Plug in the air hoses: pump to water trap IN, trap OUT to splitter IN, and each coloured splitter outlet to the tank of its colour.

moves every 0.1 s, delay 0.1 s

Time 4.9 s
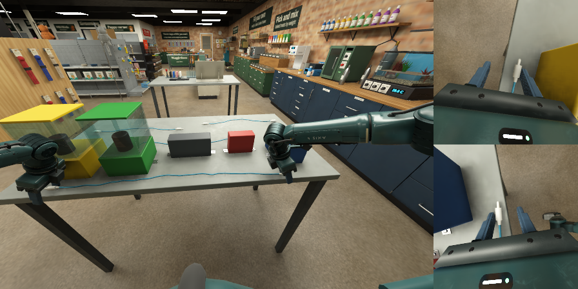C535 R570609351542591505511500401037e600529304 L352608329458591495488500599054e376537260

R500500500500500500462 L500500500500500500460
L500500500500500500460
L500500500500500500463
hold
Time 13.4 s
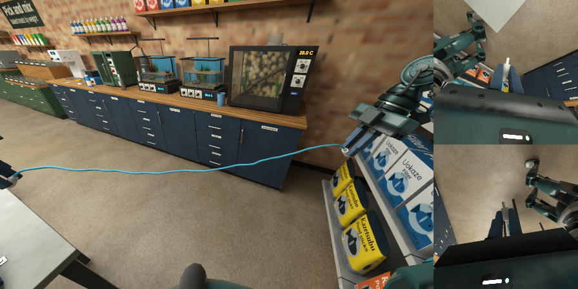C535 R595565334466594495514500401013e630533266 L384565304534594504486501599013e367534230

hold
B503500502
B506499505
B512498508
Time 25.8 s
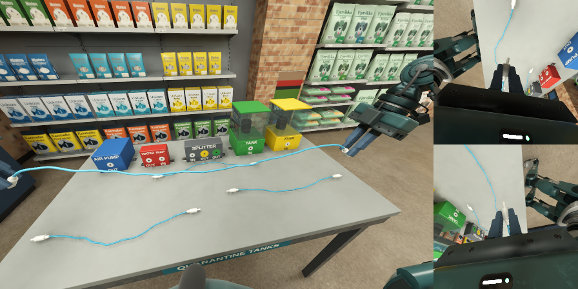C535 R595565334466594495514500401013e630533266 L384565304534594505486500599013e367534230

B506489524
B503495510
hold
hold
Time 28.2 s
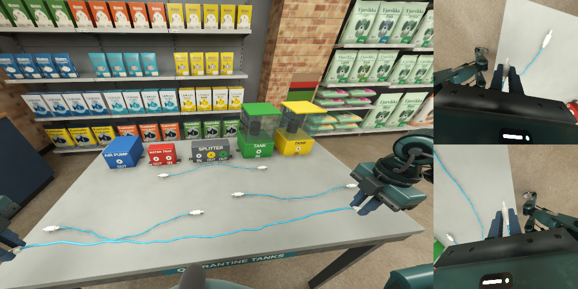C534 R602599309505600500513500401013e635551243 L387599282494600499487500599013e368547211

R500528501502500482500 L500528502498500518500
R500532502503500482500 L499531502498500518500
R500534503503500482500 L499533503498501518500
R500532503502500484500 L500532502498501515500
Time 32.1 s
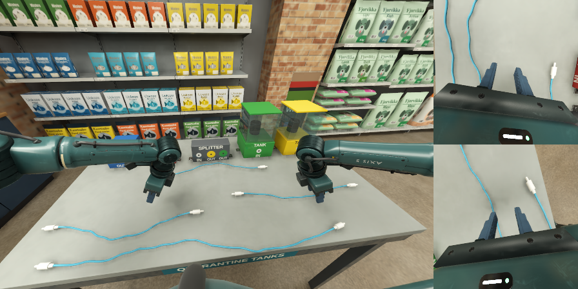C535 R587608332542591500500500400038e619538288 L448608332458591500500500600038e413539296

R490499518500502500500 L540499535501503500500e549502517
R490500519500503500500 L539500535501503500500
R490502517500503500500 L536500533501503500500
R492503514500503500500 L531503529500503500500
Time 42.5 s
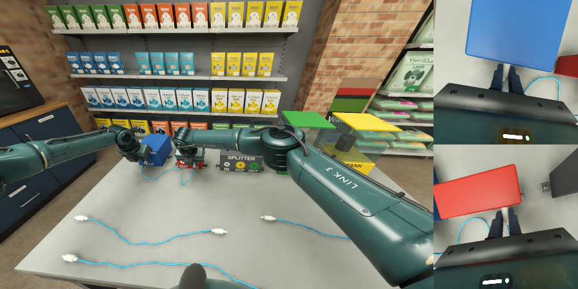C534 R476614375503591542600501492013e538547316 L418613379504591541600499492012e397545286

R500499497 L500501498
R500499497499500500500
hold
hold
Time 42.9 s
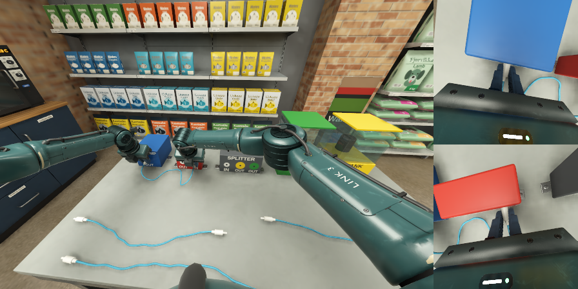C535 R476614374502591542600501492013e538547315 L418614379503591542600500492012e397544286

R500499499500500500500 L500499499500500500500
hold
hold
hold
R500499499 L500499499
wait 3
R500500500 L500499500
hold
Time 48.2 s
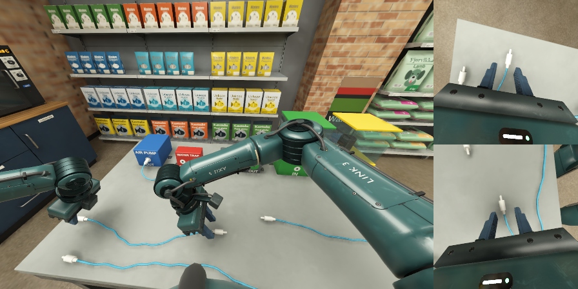C534 R499615305542591497492500400038e547545318 L390613313458591504508500600037e373538254

R514522504 L484522505
R508521503 L491521503
R503516501 L496515501
R501509500 L499509500
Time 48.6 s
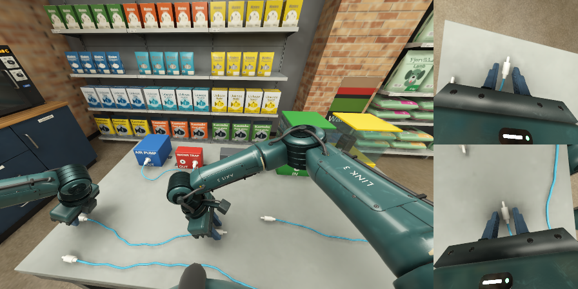C535 R503623306542591497491500400030e550549318 L386622314458591503507500600029e373541255

hold
hold
hold
R500500500500500500470 L499500500500500500470
hold
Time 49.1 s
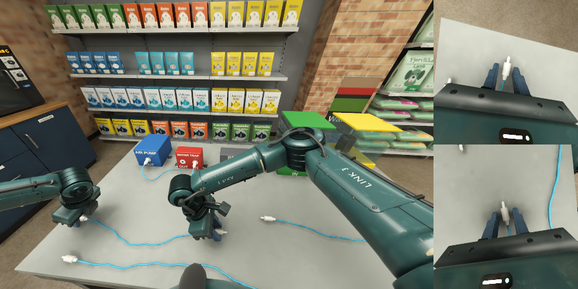C535 R503624306542591497491500400030e550550318 L386622315458591503507500600029e373542255

hold
hold
hold
hold
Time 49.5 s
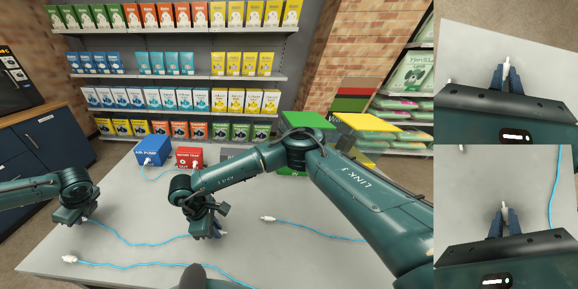C535 R503624306542591497491500400012e550549318 L385622315458591503507500600013e373542255

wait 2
R500496502500497500500 L503495502500503500500
R501491504500493500500 L506491503500508500500e500493499
R501489507500487500500 L511489506500513500500
R502489510500483500500 L516489509500517500500
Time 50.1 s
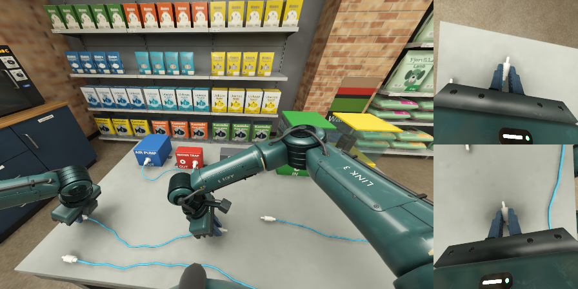C535 R503621307542591501501500400012e550547318 L388620316458591507517500598013e373540255

R502490513500481500500 L522490513500519500500
R502491517500481500500 L527491515500519499500
R502492520500481499500 L532493517500519499500
R503493522500481500500 L535493519500519500500
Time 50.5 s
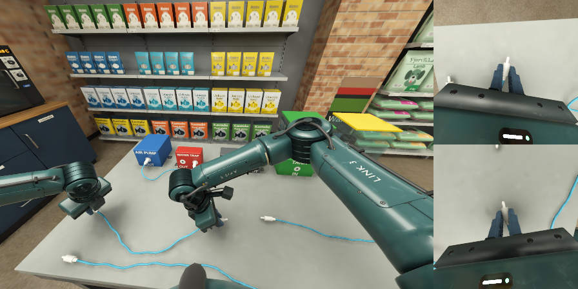C535 R504617314541591512529500404012e552543318 L398616322462591518543500590013e375538259

R503494524500481500500 L537494521500519500500e514493524
R504495525500481500500 L540495523500519500500
R504495527500481500500 L541496524500519500500
R503496528500481500500 L543497525500519499500
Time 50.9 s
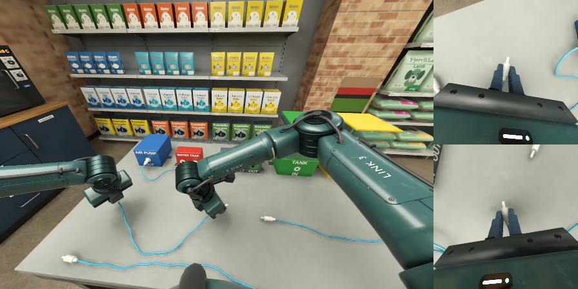C535 R505615324536591523554500416012e556539318 L415614331468591528566500575013e381536269

R504497530500481500500 L544497526500519499500e522497527
R503498530500481500500 L545497526500519500500e524496527
R504498530500481501500 L543498527501519500500e523498524
R504498530500481501500 L542499527501519499500e523501522
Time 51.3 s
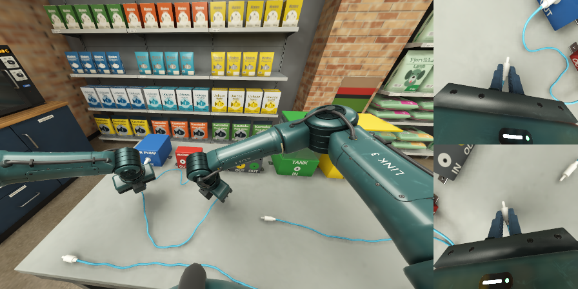C535 R507614337528591531575500433012e561537318 L433612342477591535584500554013e390535280

R504499530500481500500 L541500526500519499500e524501521
R503500529500481500500 L540499526500519500500
R503500528501481500500 L536500525501519500500
R503501526501481500500 L533501524501519500500
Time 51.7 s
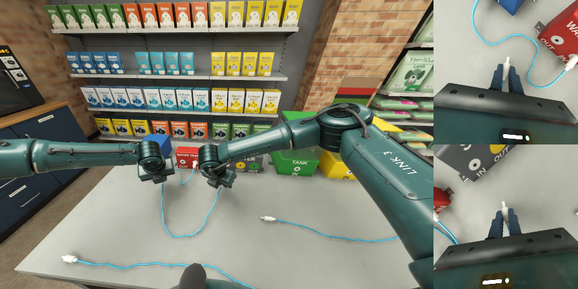C535 R508614349518591538590500456012e567536317 L449613353488591540596500529013e400537288

R503501525500481500500 L529501523500519500500
R502502523500481500500 L525501521500519500500
R502502519500483500500 L519502517500518500500
R501502514500485500500 L513502514501515500500
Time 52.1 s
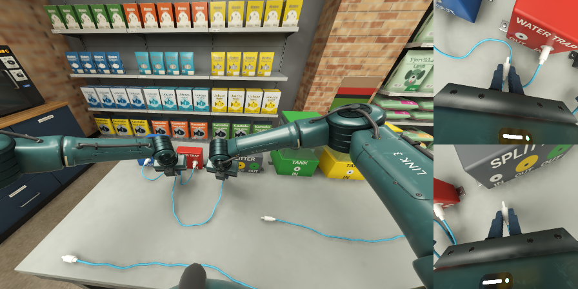C535 R509614359508591542598500481012e572536317 L459613362499591542600500502013e407539293

R501502511500490500500 L508501512501510500500e506501503
R501502509500494500500 L505502509500506500500e506500503
R501501506
R500500503 L501501502
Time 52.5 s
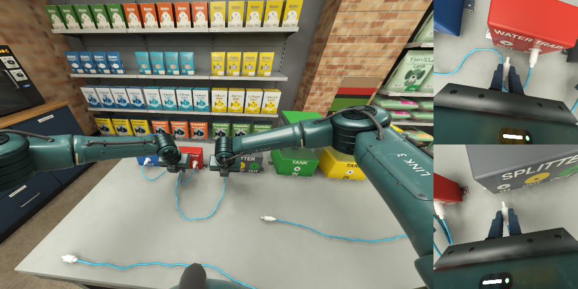C535 R510615362504591542600500492012e573537316 L462614366503591542600500492013e409540294

hold
hold
hold
R504499505 L495499506
R507498511499499501500 L491498512
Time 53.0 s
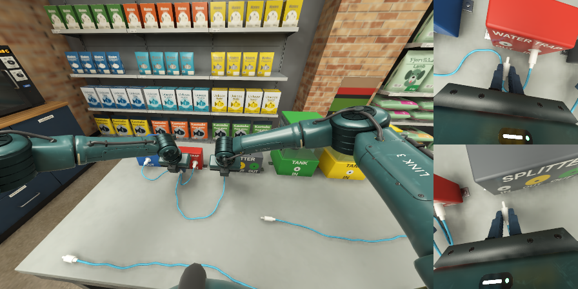C534 R510615363504591542600500492012e573537317 L461614367503591542600500492013e409540294

R507498514 L493498514
R504499513 L498499513
R502500513501500500500 L500499514501500500500
R501500514 L501499514
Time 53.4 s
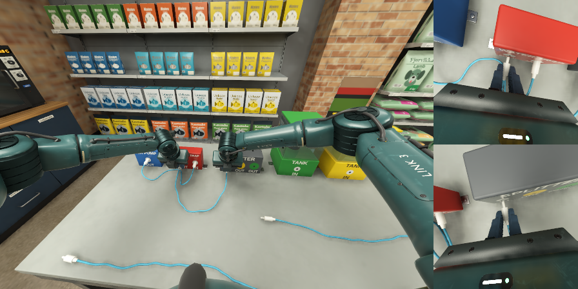C534 R512615369503591542600500492012e574538317 L460614372503591541600500492013e411542295

R501500510 L501499512
hold
L500499512
hold
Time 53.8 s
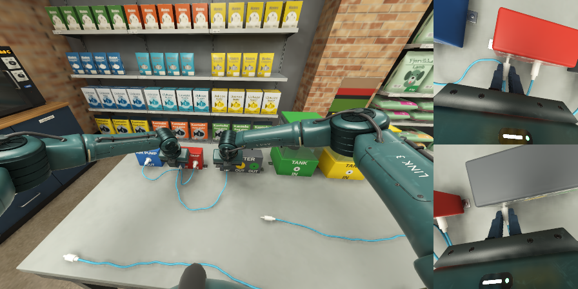C534 R513615371503591541600500492012e574538317 L460614373503592540600500492013e413542297

hold
L500499502
L500500493
L503502484e490493495
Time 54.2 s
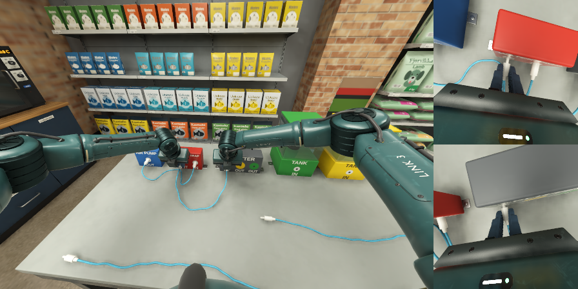C534 R512615370503591541600500493012e574538317 L460613371503590543600500492013e410542295

L505503481
L505502488
hold
L500501500499500500500
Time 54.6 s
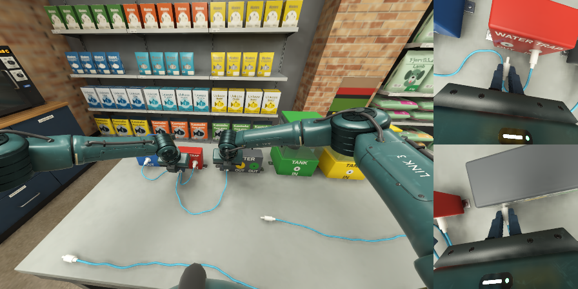C534 R512614371503591541600500493012e574538317 L461614366503590543600500492013e408540294

hold
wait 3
L500501501
L500502501
hold
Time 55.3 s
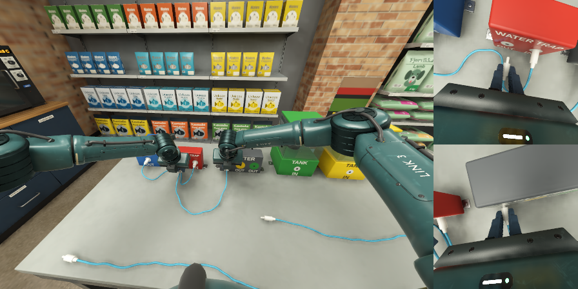C534 R512614371503591541600500493012e574538317 L461614366503591542600500492013e409540294

L500501501
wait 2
L497499506
L494497512
L495498514
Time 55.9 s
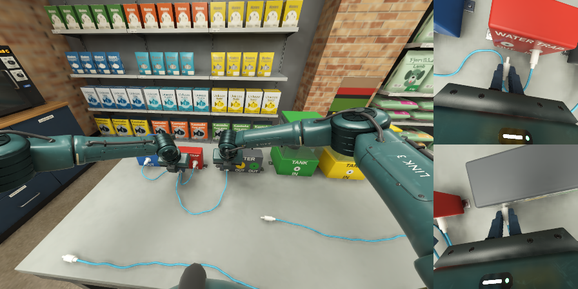C534 R512614371503591541600500493012e574538317 L461614368503591542600500492013e409540294

L499500513
L501500514
L501499514501500500500
L500499510
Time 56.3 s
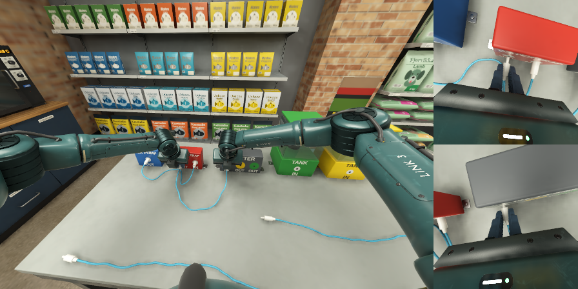C534 R512614371503591541600500493012e574538317 L460613373504591542600500492013e412542296

hold
hold
hold
hold
R502500511502501500500 L500499511503500500500
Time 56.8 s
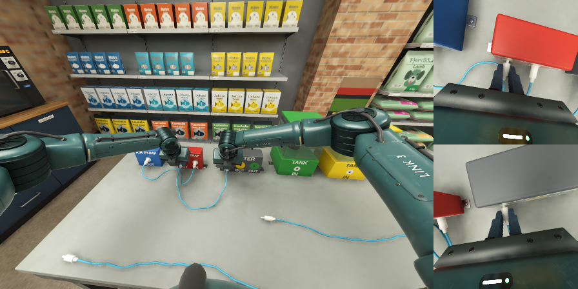C534 R512614371503591541600500493012e574538317 L460613374504591542600500492013e413542296

R504500517503501499500 L500498516504501499500
R505500521504501499500 L501498519
R505500522 L501498521505500499500
R505500519 L500498520
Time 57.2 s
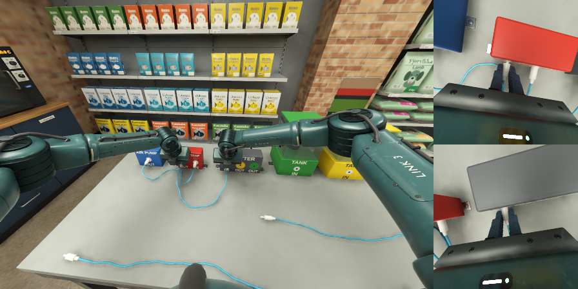C534 R513615373504591541600500492012e573539318 L460613377504591542600499491013e414543298

hold
R505500518505500500500
hold
hold
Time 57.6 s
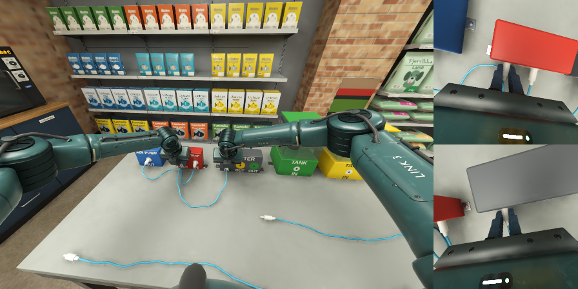C534 R513615374503591541600500492013e573539318 L460613377504591542600499491013e414544298

R503500510503500500500 L500499510503500500500
R501500503502500500500e502499500 L500500504501500500500e499494499
R500500500501500500500e502495499 L500501500
R500500498500499500500 L500501499500500500500
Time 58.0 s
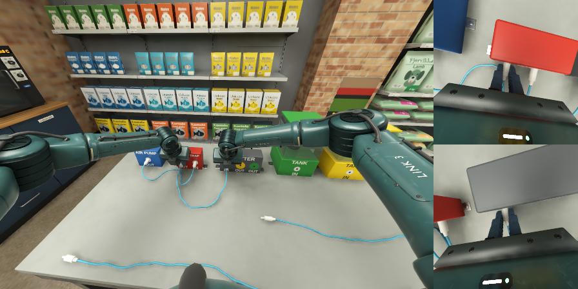C534 R512615372503591541600501492012e573538317 L460613375504591542600500492013e413542296

R500500497 L501501499
L501501499
hold
hold
R500500499500500500500 B500500500
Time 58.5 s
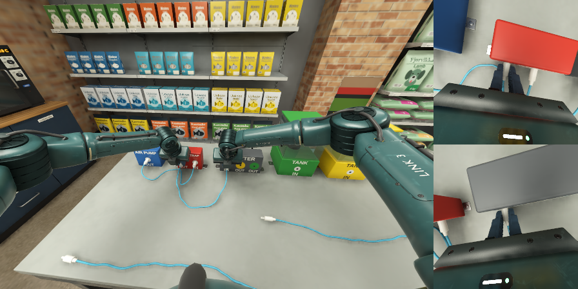C535 R513614372503591542600501492012e573537316 L460613375504591542600500492013e413542296

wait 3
R500500499500500500514 L500501498500500500514
hold
hold
L500500500
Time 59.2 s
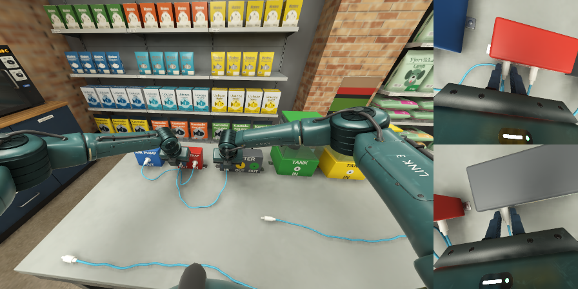C535 R512614372503591542600501492026e573537317 L460613374504591542600500492027e413542296

R500497498 L500498499499499500500
R501491492499502500500 L499493494499497500500
R504487487499505500500 L499488489500493500500
R507485486500509500500 L498487486501487500500
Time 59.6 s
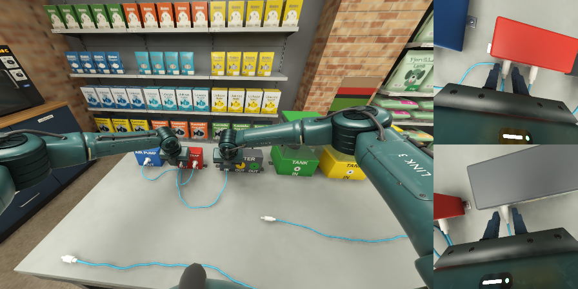C535 R513612369503591541600501490026e575535316 L460612373503591541600500495027e412540295

R511487486500513499500 L498489485500482500500
R514488485500515499500 L497491484500480500500
R516490484500516500500 L497493482500480500500
R519490484500516500500 L496493480500480500500e502489500
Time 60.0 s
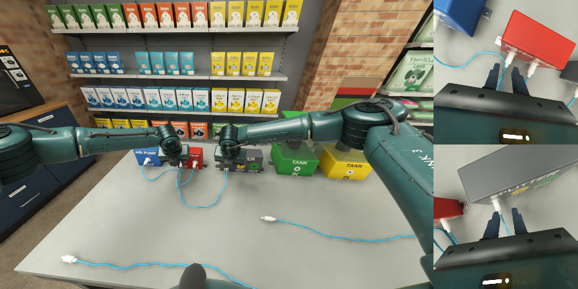C535 R518607363511591540596500472026e578531315 L459607366492591541598500520027e411536295

R522492484499516500511 L496494479500480500511e501489499
R524494483499515500500 L496495478499480500500e501491499
R525495483500515499500 L496496477499481500500
R526496483500515499500 L496497476500481500500
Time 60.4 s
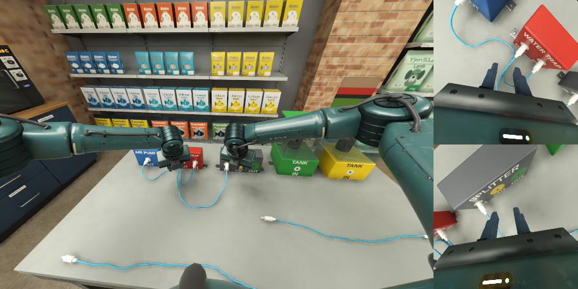C535 R527603356519591536587501452037e584529312 L458604357480591537588500547038e411532294

R527497483500516500500 L496498476500480500500
R528498484500516500500 L496498476500480500500
R528499484499515500500 L496499476500480500500
R527500485499515499500 L496500476500480500500e501496500
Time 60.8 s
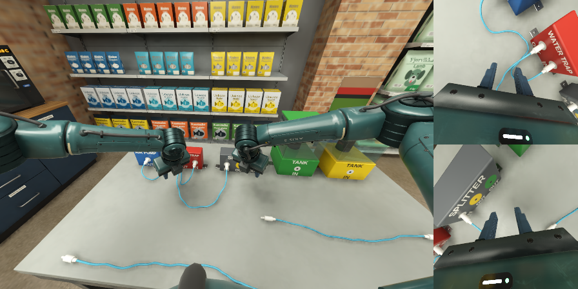C535 R538602350527591531574501433037e592528309 L456603347471591530572500569038e411531294

R527502485500515499500 L496501477499480500500
R526503487500516500500 L496501478499481500500
R525504488500516500500 L496503479500481500500
R524504489500515500500 L496503481500480500500
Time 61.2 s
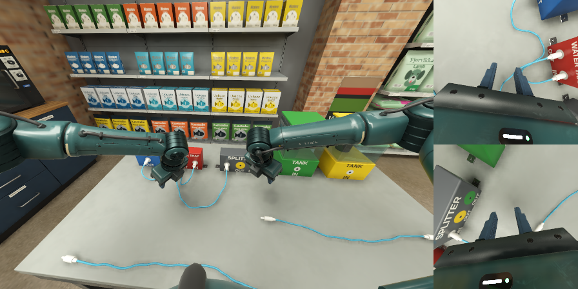C535 R549603344534591524557500418037e598529306 L454604338464591521550500587038e411531294

R522505490500515499500 L497504482500480500500
R520506492499515499500 L498504484500480500500
R517507494499516500500 L498504486500481500500e504502502
R515508495500516500500 L497505489500481500500e504502502
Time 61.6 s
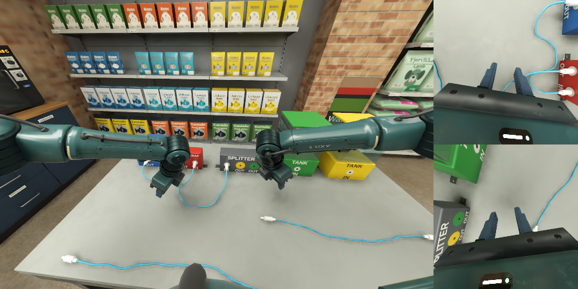C535 R558605340539591516539500408037e603531303 L453606331459591510523500597038e412532295

R512508497500515500500 L498505491500481500500e503504502
R508508499500513500500 L499505493500483500500e503505502
R505507500500511500500e497500502 L499504496500486500500
R502506500500507500500e496501503 L500504498499490500500
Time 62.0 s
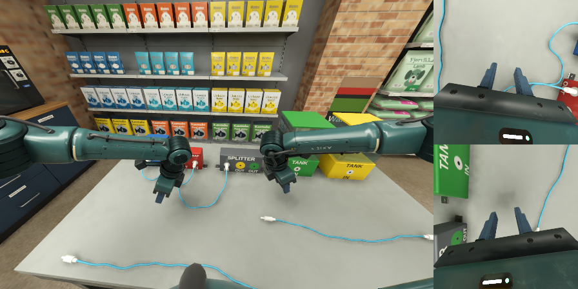C535 R563609339541591507518500402037e603533303 L452607327458591499497500600038e413534295

R500503502500505500500e498501502 L500502500500494500500
Re499501501 L500501500500497500500
hold
hold
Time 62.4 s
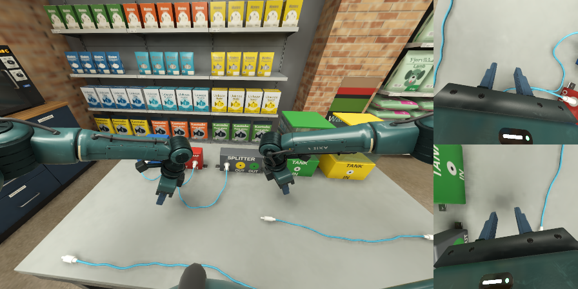C535 R563610339541591505512499401037e602533304 L452608327458591495489500599038e413534296

hold
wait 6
B499497499
B498493497
B496488495
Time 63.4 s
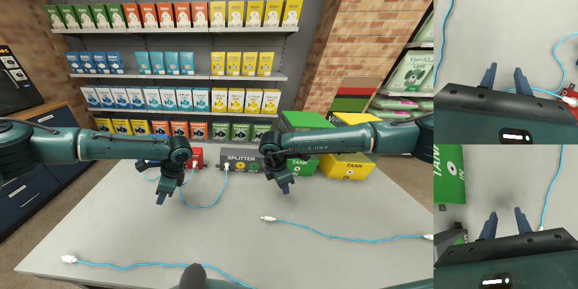C535 R563610339541591505512499401037e603533303 L453608327458591495489500599038e414534296

B495484493
B494480492
B493476490
B491473489
